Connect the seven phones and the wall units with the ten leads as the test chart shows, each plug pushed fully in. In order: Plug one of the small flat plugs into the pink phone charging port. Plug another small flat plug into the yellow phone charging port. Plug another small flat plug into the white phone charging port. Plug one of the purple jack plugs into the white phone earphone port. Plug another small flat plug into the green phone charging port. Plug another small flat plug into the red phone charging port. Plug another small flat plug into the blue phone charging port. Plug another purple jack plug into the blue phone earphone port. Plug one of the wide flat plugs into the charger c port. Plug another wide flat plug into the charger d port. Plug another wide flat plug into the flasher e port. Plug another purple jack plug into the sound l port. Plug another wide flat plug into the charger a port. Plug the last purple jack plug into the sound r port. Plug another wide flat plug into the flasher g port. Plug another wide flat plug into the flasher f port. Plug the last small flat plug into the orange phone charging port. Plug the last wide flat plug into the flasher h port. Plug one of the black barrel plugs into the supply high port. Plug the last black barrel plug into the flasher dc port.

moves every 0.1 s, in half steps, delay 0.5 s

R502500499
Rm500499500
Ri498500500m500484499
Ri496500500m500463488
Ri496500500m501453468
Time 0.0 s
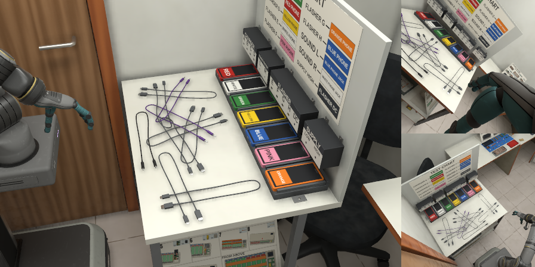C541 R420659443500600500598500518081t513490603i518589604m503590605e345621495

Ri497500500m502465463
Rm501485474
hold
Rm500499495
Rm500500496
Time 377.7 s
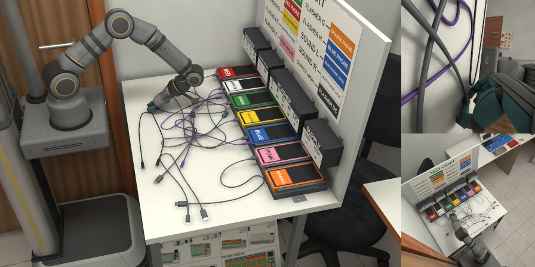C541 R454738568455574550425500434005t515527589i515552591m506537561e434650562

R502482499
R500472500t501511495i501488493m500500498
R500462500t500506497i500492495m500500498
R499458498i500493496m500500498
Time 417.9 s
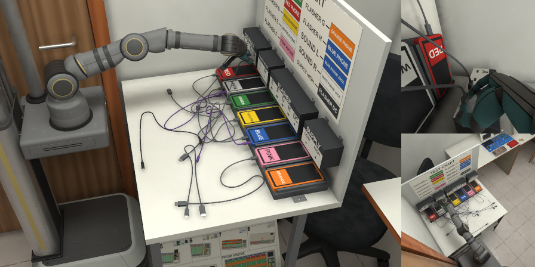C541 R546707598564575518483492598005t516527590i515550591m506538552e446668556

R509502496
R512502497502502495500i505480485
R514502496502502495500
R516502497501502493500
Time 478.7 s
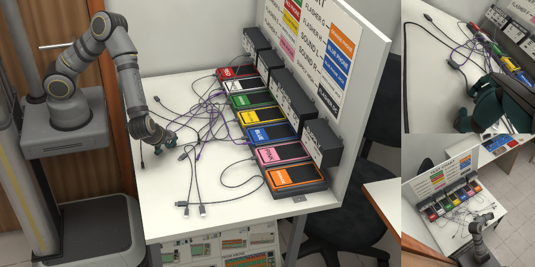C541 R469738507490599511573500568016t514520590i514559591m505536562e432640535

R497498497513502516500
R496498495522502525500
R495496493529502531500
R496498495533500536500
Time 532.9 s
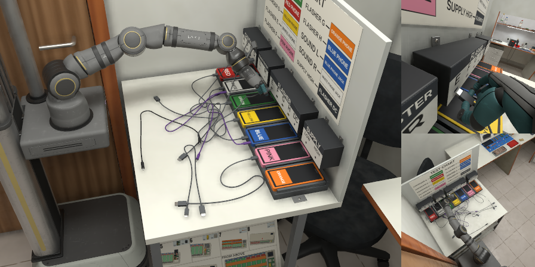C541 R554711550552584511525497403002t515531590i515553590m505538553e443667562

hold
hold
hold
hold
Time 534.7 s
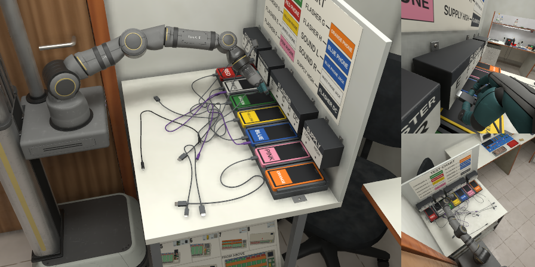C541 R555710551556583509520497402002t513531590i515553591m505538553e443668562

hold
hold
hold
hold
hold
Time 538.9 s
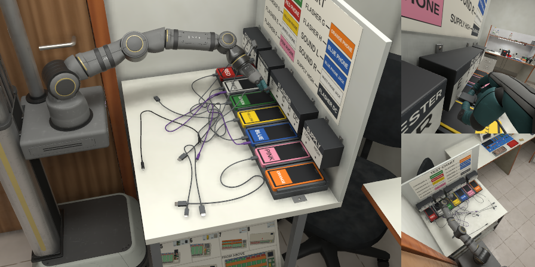C541 R555709550556583499520485403002t514531590i515553591m505538553e444672563

R505494502494500496500t502515490
R505496502483500496500
R505496502481498495500
R505496502
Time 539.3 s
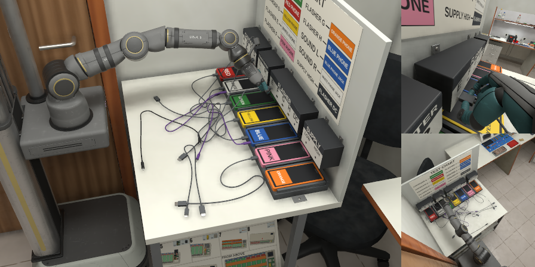C541 R556708551554583515521504402002t516531590i515553591m505538553e445670559

hold
hold
hold
hold
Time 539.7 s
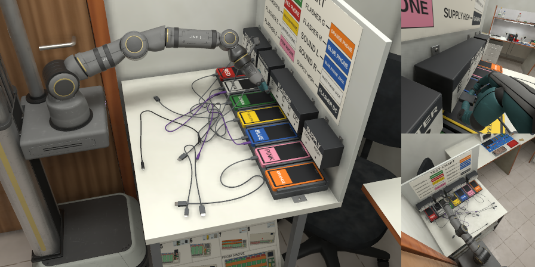C541 R556709551555583511521500402002t515531590i515554591m505538553e445670560

hold
R504496500t502517489i504483489
R506498499t502519488i504481488
R506498499498500496500t503520487
R509498501500500496500
R512496502499500494500i504480487
R512496502501498493500
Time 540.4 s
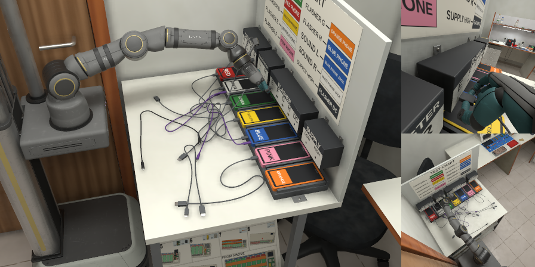C541 R556709551556583509521497402002t515531590i515554591m505538553e444670561

R514494503501498493500
R514494503501498493500
R514494503
hold
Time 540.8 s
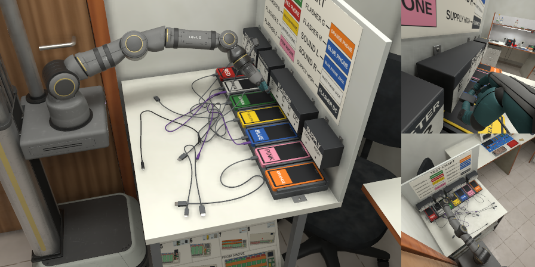C541 R556709551557582509521497402002t514531590i515554591m505538553e444670561

hold
hold
hold
hold
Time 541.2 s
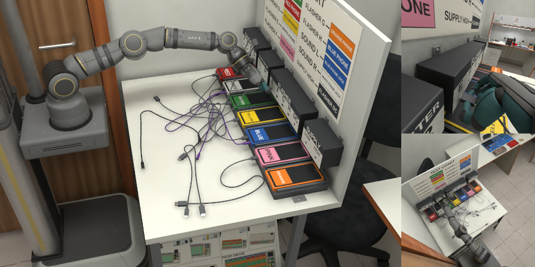C541 R557709551559580510520497402002t513531590i515554591m505538552e444670561

Rt505519487i504481488
R504496500t502510495i501490495
R500498500t501500500i500499500
R499500498t500499500i500501500
R499500498t500498500i500501500
R494500496t500498500i500501500
R486500493t500497500i500503500
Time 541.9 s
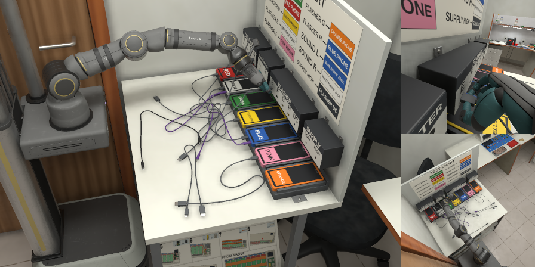C541 R557709551560579510520497402002t513531590i515554591m505538552e444670561

R476498489t500497500i500503500
R468498486i500502500
R476498489t501496500i500499500m500499504
R486500493m500500505
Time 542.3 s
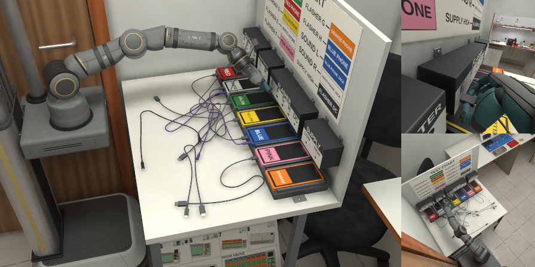C541 R557709551561579510521497402005t512529590i514556592m505538553e444669562

Rt502497501m500500505
Rm500500505
Rt501498500m500499504
Rm500499503
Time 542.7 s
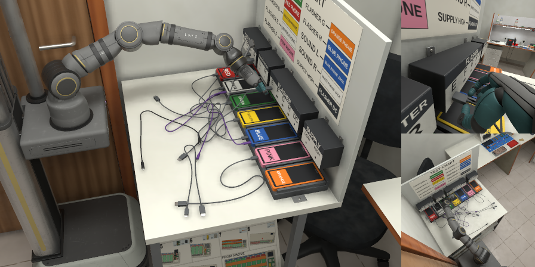C541 R553709549561579510521497402010t512526590i514558592m505538553e440664565

Rm500499502
hold
Rm500500501
hold
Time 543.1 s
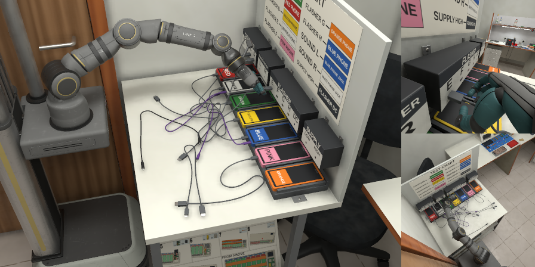C541 R552709549560579510521497402012t514523591i514557592m505537559e439662566

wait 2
R499486498t500501500i500499500
R495474498i500498499
R484460494t501504499i501495498m500500498
R473456492499498503500t500501500i500499500m499500500
R468464487498492510500t500504499i500496499m500500499
R468478481495484519500t500499501i500502501m500500501
R462490468491472530500i500502501
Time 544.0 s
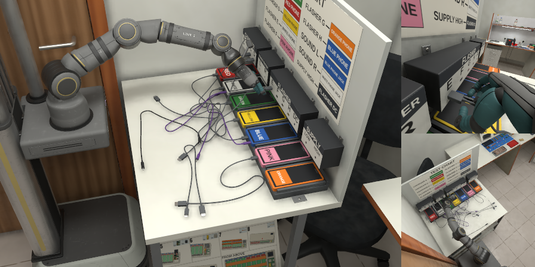C541 R552708549560579510521496402012t514522590i514557592m505536562e439662566

R453494457488464538500
R441496445483460542500
R435498439481458543500
R431502432477458543500
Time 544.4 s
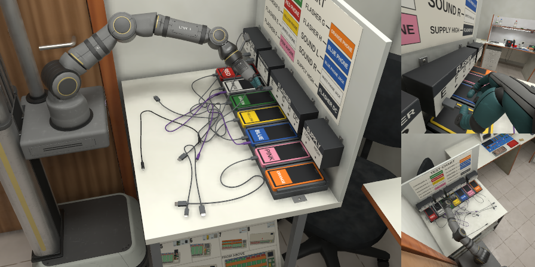C541 R548702548559580511523496403008t514524590i515554591m505536562e435655567

R427506427474458542500
R425512421472458540500
R422516420471458539500
R424522419467458536500
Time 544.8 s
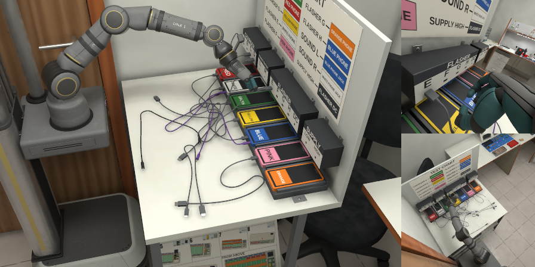C541 R540701542539591514541496409010t514523591i515555592m505536562e432646560

R425528421467458534500
R427534422463458531500
R430540428462458529500
R434546433459458526500
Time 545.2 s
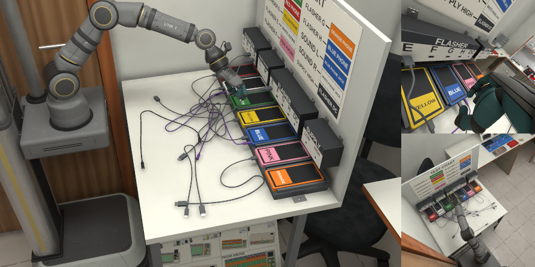C541 R527702529513599506564497423010t514523591i515556592m505536562e426637552

R439554439459460522500
R445570443466468517500
R449584448474476511500
R464586461
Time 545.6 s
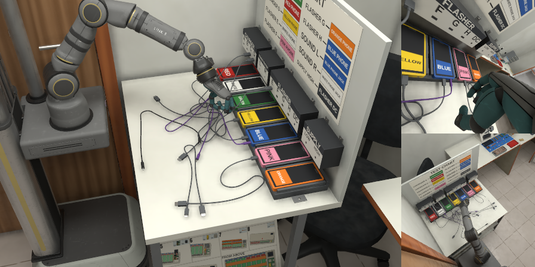C541 R511708513492598484584498445010t514523591i515556592m505536562e420632547

R477576477493494503500
R491548489
R496524495
hold
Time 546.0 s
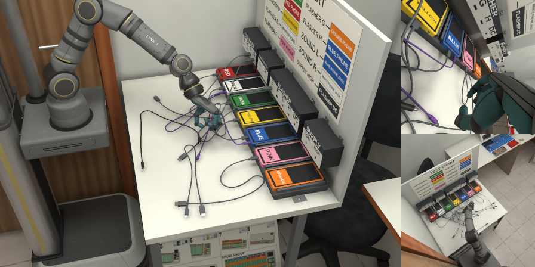C541 R501716503486591462593499464010t514523591i515556592m505536562e419631549

hold
hold
hold
hold
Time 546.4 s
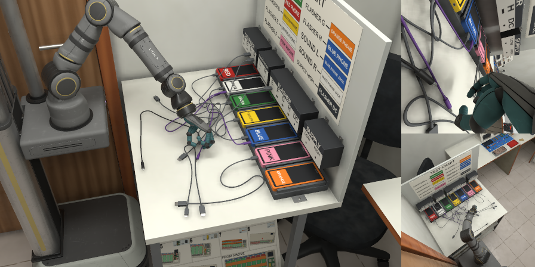C541 R496729497486588455595500469010t514523591i515556592m505536562e425638556

hold
R503500501
hold
hold
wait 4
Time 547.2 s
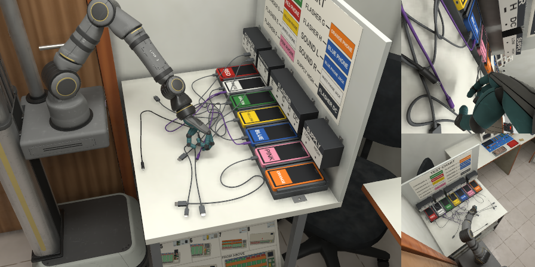C541 R496730497486588455595500469010t514523591i515556592m505536562e425638556

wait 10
R499514498500498500500
R497526497500496500500
R496536495500494500500
R496534495
R500528496502496499500
R503520497
R509512496
